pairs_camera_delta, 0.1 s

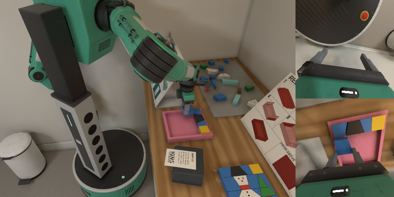R 184 49 976, 5 78 63, 9 62 -78, 49. L -465 174 1597, 5 78 63, -99 11 -6, 110. Base. Camera 1593, -5 -77 -63

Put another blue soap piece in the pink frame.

R: position x=+0 y=+6 z=+4 grip=-6 | L: position x=+0 y=+0 z=+0 | base forward=+0 left=+0 turn_left=+0.0
